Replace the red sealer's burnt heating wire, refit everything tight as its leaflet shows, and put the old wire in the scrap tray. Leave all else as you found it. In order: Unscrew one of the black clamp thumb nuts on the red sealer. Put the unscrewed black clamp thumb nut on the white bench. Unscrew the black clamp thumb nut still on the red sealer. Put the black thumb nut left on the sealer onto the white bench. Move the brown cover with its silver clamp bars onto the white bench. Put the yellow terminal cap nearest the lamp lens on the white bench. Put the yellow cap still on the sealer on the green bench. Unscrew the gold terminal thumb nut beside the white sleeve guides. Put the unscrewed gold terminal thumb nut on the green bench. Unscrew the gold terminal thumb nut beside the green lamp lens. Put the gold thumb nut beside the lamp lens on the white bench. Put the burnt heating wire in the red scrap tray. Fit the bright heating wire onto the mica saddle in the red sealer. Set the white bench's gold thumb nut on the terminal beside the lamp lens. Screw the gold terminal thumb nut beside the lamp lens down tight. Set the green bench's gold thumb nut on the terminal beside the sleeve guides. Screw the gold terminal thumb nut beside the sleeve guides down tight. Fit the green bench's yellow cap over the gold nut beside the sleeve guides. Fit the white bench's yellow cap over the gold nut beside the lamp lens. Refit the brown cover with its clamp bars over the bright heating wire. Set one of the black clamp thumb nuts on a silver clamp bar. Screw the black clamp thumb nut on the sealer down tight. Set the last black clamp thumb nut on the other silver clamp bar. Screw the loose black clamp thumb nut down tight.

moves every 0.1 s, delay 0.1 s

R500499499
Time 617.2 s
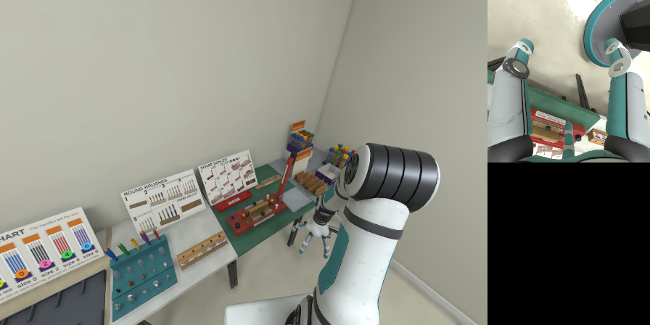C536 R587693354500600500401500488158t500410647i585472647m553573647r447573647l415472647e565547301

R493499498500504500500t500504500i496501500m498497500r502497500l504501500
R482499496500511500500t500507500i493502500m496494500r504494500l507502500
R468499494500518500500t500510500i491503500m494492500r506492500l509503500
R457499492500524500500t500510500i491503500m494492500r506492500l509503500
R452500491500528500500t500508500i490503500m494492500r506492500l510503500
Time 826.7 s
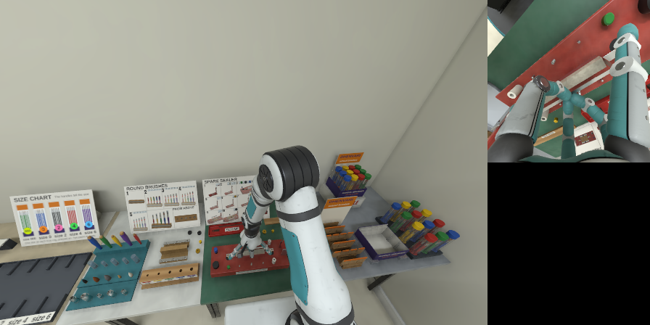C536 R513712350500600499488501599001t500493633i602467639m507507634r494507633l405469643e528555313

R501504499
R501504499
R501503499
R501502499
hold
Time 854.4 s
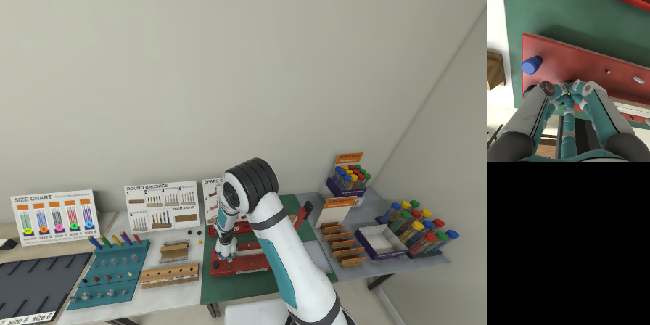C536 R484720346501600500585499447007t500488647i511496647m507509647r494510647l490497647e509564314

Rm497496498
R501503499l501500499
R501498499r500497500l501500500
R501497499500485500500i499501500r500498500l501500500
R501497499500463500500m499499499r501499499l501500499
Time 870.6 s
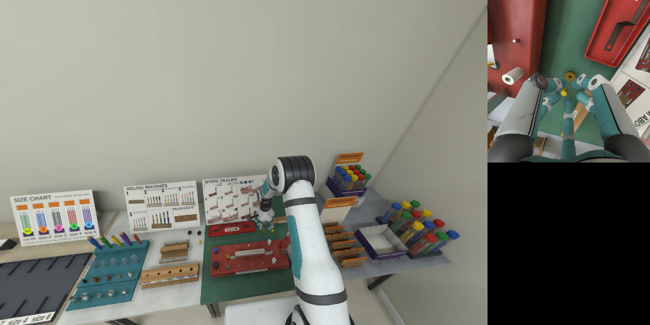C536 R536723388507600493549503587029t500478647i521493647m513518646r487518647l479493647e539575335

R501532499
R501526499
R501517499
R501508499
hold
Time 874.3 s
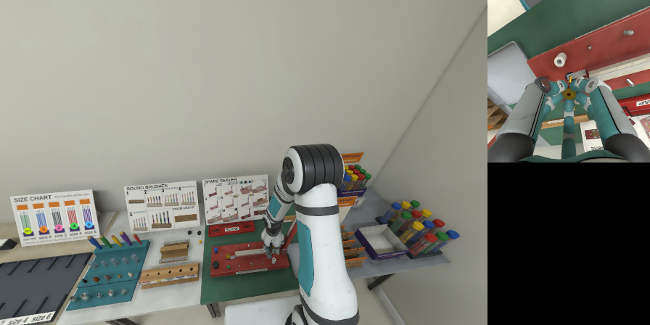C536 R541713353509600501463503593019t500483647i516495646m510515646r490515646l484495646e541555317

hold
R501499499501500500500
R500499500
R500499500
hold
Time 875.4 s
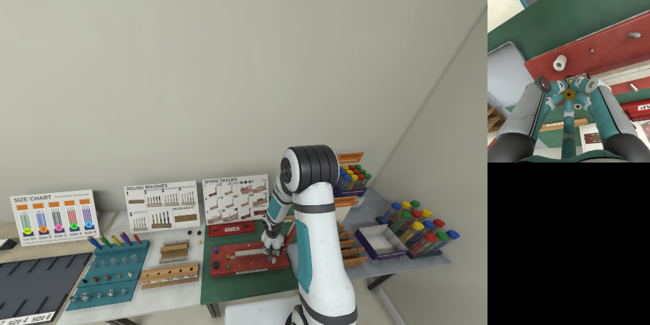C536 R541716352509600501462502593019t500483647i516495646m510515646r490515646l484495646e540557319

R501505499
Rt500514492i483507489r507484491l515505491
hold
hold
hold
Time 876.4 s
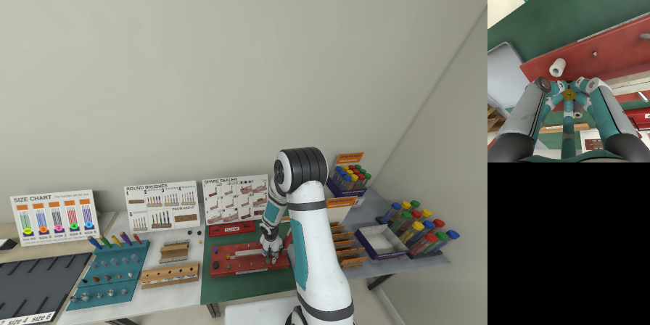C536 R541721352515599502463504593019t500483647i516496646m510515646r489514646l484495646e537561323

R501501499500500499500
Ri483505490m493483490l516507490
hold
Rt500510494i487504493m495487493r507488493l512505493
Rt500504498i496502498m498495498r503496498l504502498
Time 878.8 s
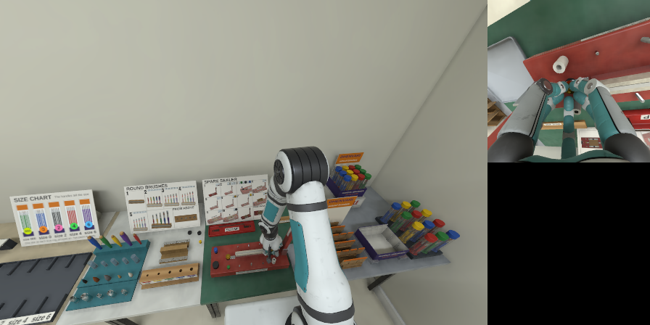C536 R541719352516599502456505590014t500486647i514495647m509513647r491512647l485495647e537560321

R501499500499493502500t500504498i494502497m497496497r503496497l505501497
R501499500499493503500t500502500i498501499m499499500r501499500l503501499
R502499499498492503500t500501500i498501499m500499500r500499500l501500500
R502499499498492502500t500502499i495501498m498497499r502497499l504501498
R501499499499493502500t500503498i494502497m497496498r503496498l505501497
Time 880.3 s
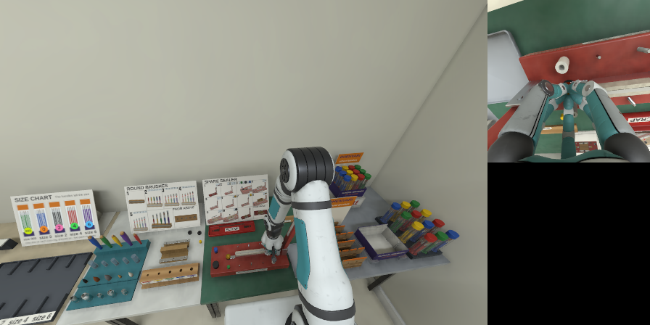C536 R541720353506600499455503589006t500489646i509496645m506509645r493508646l489497646e541561323

R502506499503552499500
R502506499503552500500
R502506500504553499500
R502506500504553499500
R501506500503553499500
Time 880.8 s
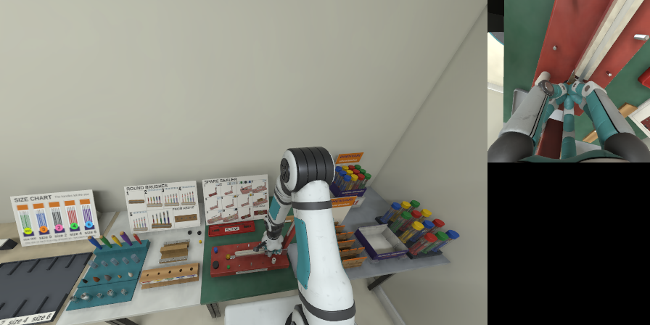C536 R541720353506600500546497589005t500489646i508497645m507507645r495509645l490497645e541561323

R502506500503552499500
R502506500504552499500
R502506500504552499500
R502506500504553499500
R502506500504553499500
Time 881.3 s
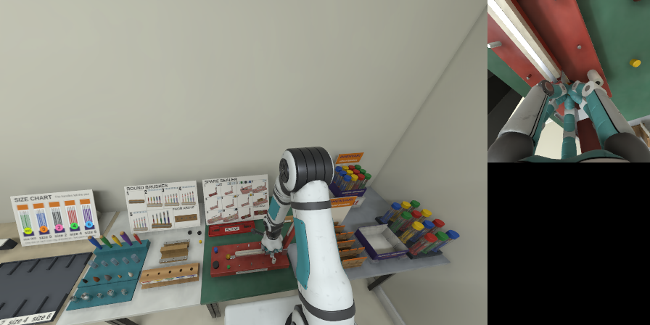C536 R541720353507600500599493513005t500489646i508497645m507508645r495509645l490498645e541561323

R503506500504553499500
R503506500503553499500
R502504499503546499500
R502499499502526499500
R502496499500501500500
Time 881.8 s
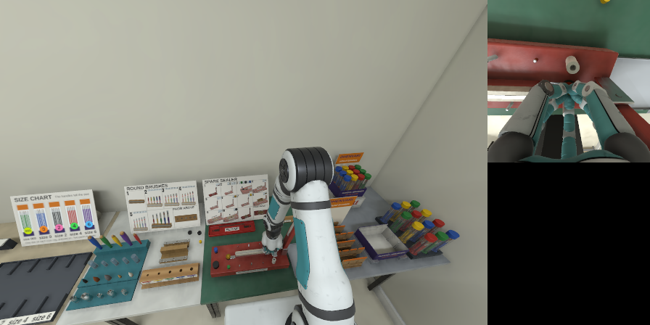C536 R541720353507600499569494428006t500489646i509497645m507508645r495509645l490498645e541561323

R502496499498473500500
R501496499497454500500
R501498499497448500500
R501499499497449500500
R501500499496449501500l502501499
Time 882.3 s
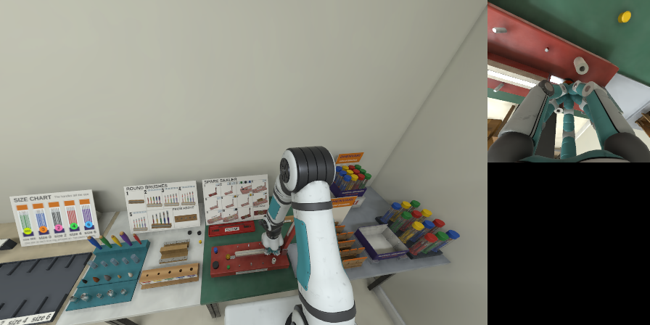C536 R541719352508600500595492470005t500489646i510497646m506509646r494508645l491497645e541560322

R501500499496449501500
R501500500496449501500
R501499499496449501500
R501499499497448500500
R501499499497448500500
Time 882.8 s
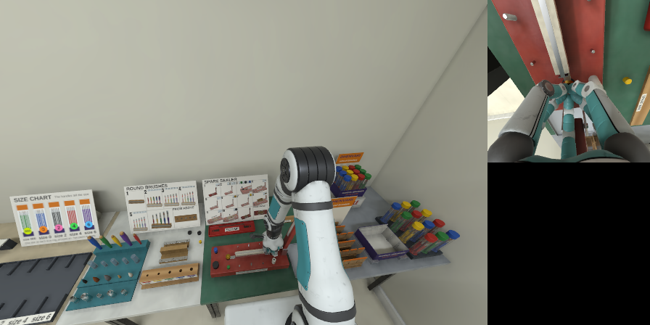C536 R541719352507600499580495560006t500489646i509497646m507510646r493509646l490497645e541560322

R500500499496449501500
R501500499496449501500
R501500499496448501500
R501499499496448500500i496501498
R501499500497449500500
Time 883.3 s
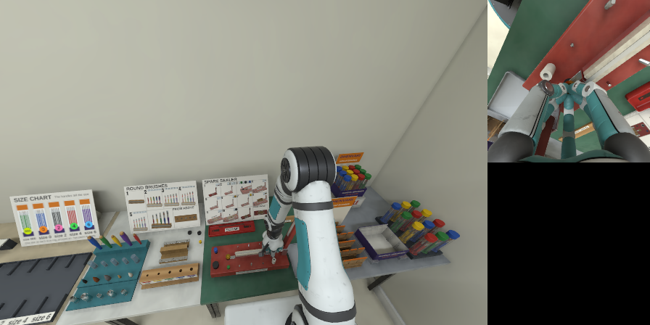C536 R541719352506600499496501600007t500489646i509497646m507510646r493509646l490497645e541560322

R501499500497449501500
R501503499497462501500
R501508499499483500500
R500508500501509500500
R501507500502533500500
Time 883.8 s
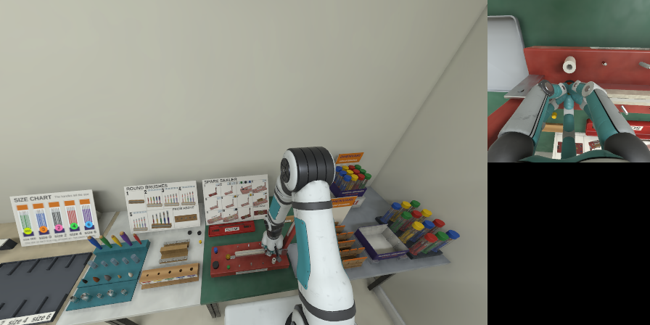C536 R541720352506600499431505572006t500489646i509497646m506509645r493509646l490497645e541560323

R501506500503548499500
R501506500503552499500
R502506500504553499500
R502506500504553499500
R502506500504553499500
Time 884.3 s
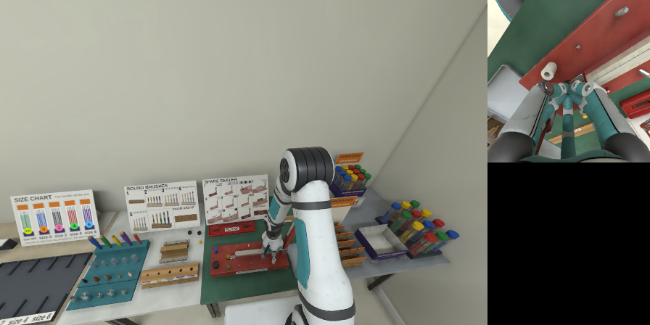C536 R541720353506600500502500600006t500488646i508496645m506509645r493508645l490498645e541561323

R502506500503553499500
R502506500503553499500
R502506500504553499500
R502506500504553499500
R502506500504552499500
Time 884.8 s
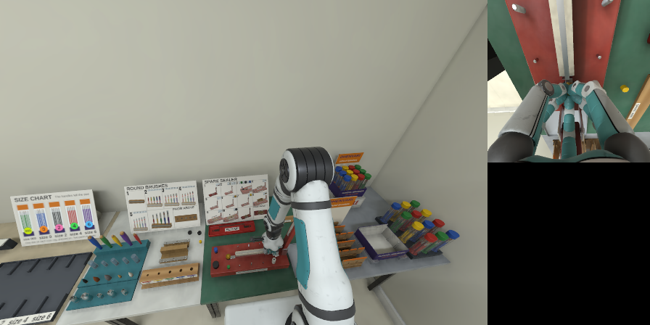C536 R541721353507600500583494555005t500489646i508497645m507508645r495509645l490498645e541561323

R502506500504552499500
R502506500504553499500
R503506500503553499500
R503506499503554499500
R502506499504553499500
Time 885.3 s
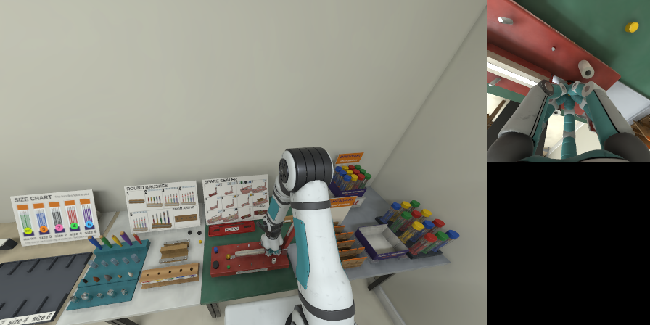C536 R541721353507600499593493464006t500489646i508497645m507508645r495509645l490498645e541561324

R502506499503535499500
R502506499501514499500
hold
hold
R502500499500501500500
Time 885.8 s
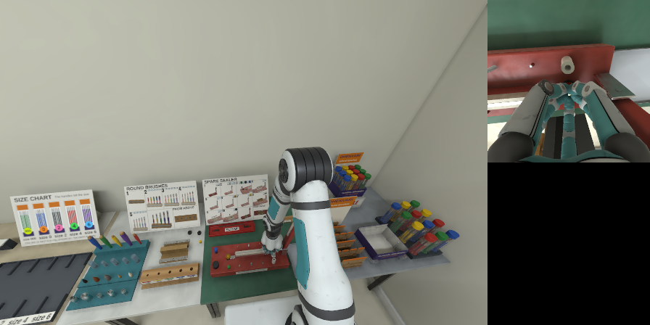C536 R541721353508600499564495423006t500489646i508497645m507508645r494509645l491499645e540561324

R502496499500497500500
R502495499498479500500
R501496499497459500500
R501498499497450500500
R501499499496448501500
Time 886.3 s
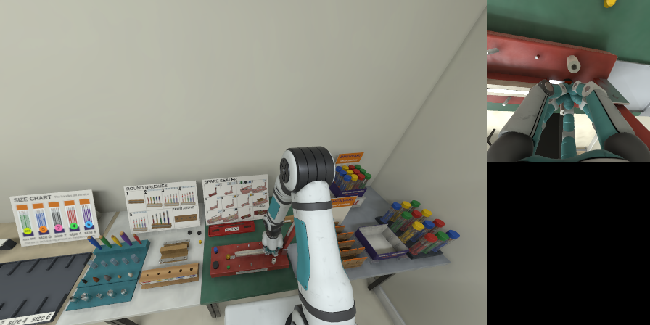C536 R541719352508600499584493447005t500489646i509497646m506509645r494508645l490498645e541560322

R501500499496448501500
R501500499497449501500
R501500499497449501500
R501499499496449500500
R501499499496449500500
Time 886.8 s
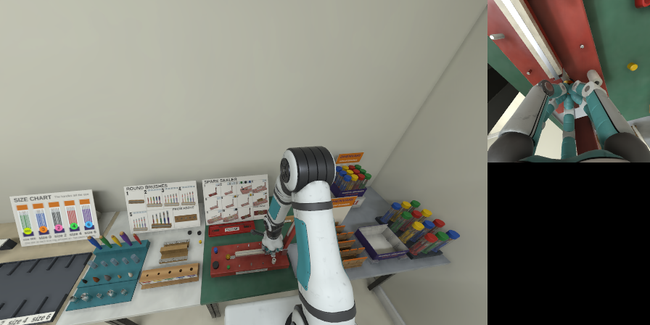C536 R541719352507600500592493539007t500488646i509497646m507510646r494509646l490497646e541560322

R500500499496448501500
R501500499496448501500
R501500500497449501500
R501499500497449501500
R501499499496448500500
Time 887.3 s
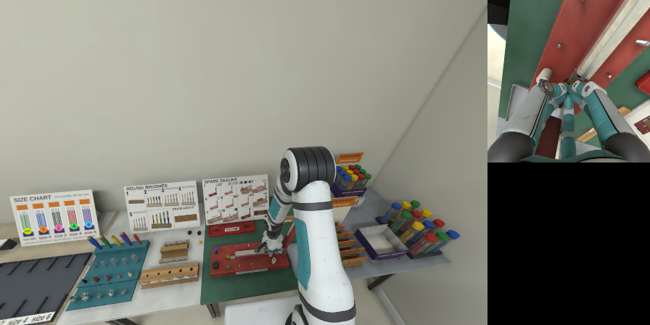C536 R541719352507600500521499598007t500488646i509497646m507510646r494509646l490497646e541560322

R501499499496448500500
R501500499496449501500
R501502499497457501500
R501507499499476500500
R500509500500500500500
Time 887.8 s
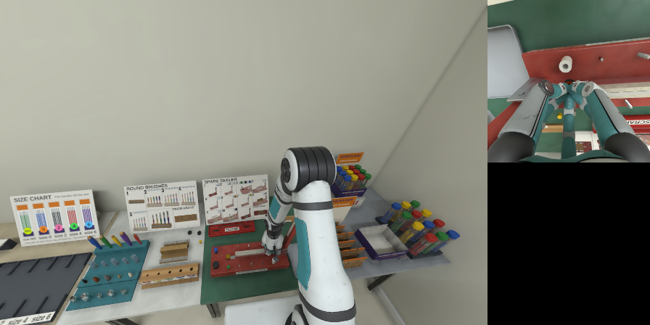C536 R542720352506600499435505576007t500488646i509497646m507510646r494509646l490497646e541560322

R501507500502527500500
R502507500503545499500
R502507499503551499500
R502507499504552499500
R502507499504553499500
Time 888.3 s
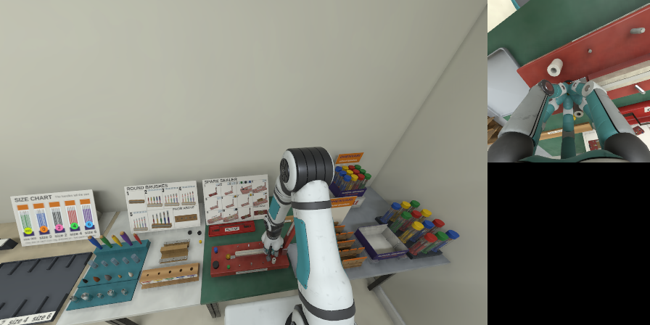C536 R541721353506600499477502597006t500488646i509496645m506509645r493508645l490498645e541561324

R502507500503553499500
R501506500503553499500
R501506500503553499500
R502506500504553499500
R502506500504553499500
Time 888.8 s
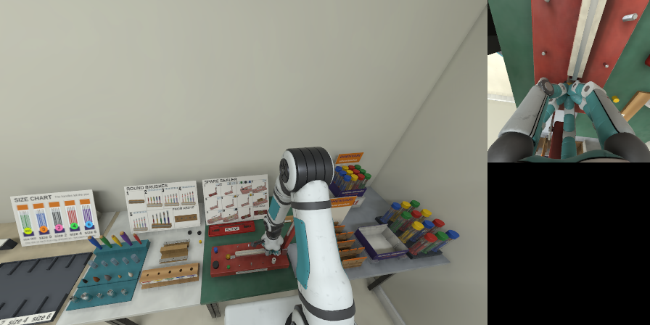C536 R541721353507600500566496575005t500489646i508497645m506508645r495509645l490498645e541561324

R502506500504553499500
R502506500504553499500
R502506500504553499500
R503506500503553499500
R503507500503553499500
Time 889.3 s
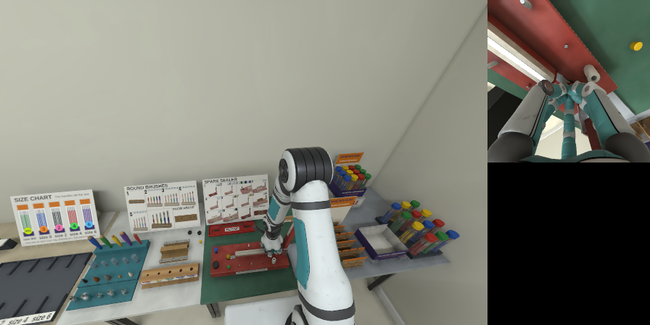C536 R541721353507600500599493488006t500489646i508497645m507508645r495509645l490499645e541561324

R503507499504554499500
R502503499503541499500
R502497499501520499500
R502495499500492500500
R501496499498466500500
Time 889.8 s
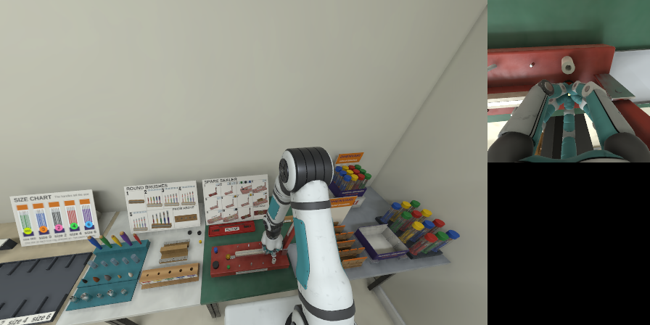C536 R541720353508600499564494424006t500488646i509498646m507508645r494509645l490498645e541561323

R501497499497452500500
R501499499496449501500
R501500499496449501500
R501500499496448501500
R501499499497448501500
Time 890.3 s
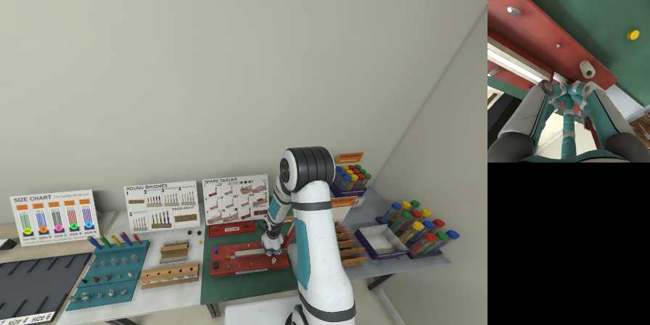C536 R541719352508600499600492494007t500488646i509497646m506510646r494509646l490497645e541560322

R501499499497449501500
R501500499496449500500
R501500499496449500500
R501500499496449501500
R501499499496449501500
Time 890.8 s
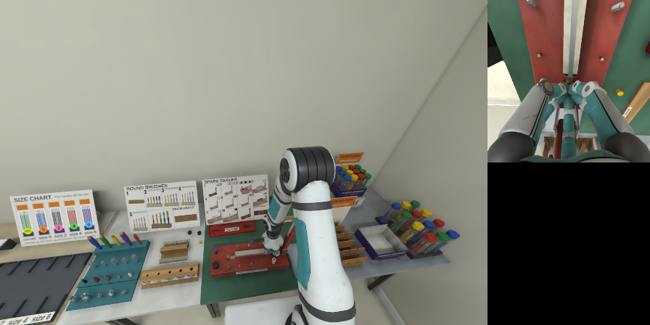C536 R541719352507600500562496578007t500488646i509497646m507510646r494509646l490497645e541560322

R501499499497448501500
R501500499497448501500
R501500499496449500500
R501500500496449500500
R501500500497451501500
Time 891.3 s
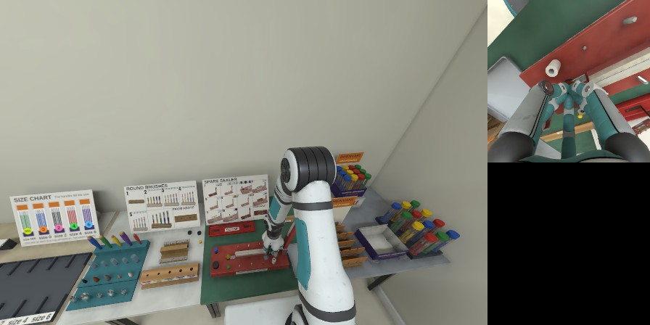C536 R541719352507600499472503596007t500488646i509497646m507510646r494509646l490497645e541560322

R501504499498468501500
R501509499499489500500
R501508500501516500500
R501507500503539499500
R501507500504550499500
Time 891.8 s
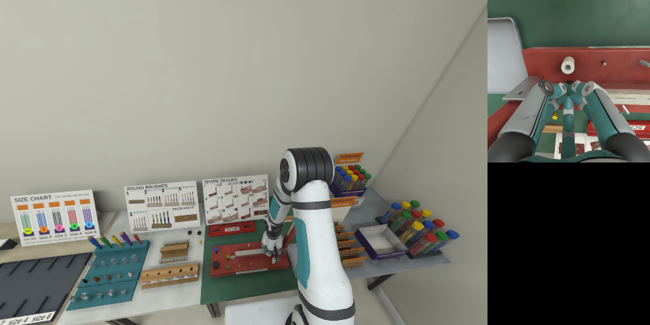C536 R541721353506600499438505578005t500488646i509497645m505508645r493508645l490498645e541561324

R501507500504553499500
R502507500503553499500
R502506500503553499500
R502506500504553499500
R502507500504553499500
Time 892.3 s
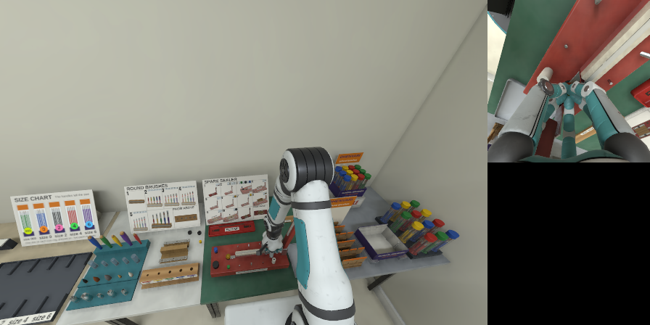C536 R541721353506600500526499596005t500488646i507496645m506507645r495509645l490498645e541561324

R502507500503553499500
R502506501503553499500
R502506500504553499500
R502506500504553499500
R503506500504553499500
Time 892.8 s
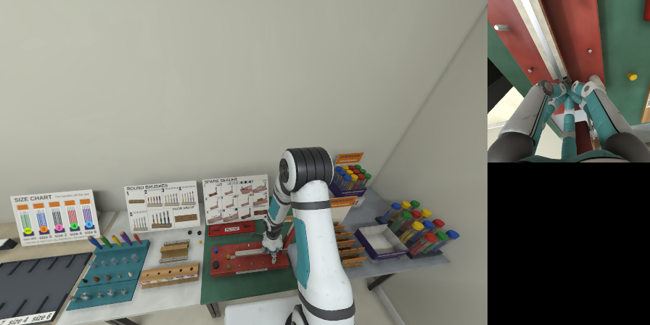C536 R541721353507600500594494533006t500489646i508497645m507507645r495509645l490498645e541561324

R503506500503553499500
R503507500503553499500
R503507499504554498500
R503506499503548498500
R502507499502529499500
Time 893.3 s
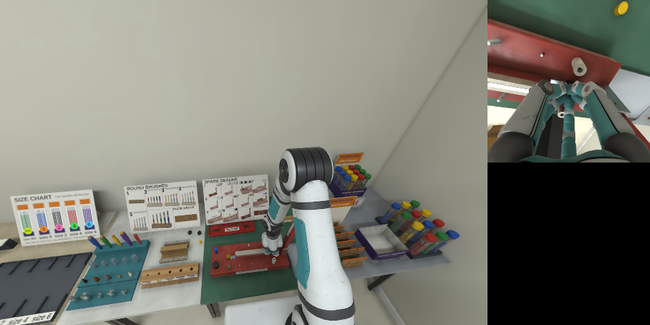C536 R541721353507600499581494441006t500488646i508497645m507508645r495509645l490498645e541561324

hold
hold
R502501498
R502496498499497500500
R502495499498479500500
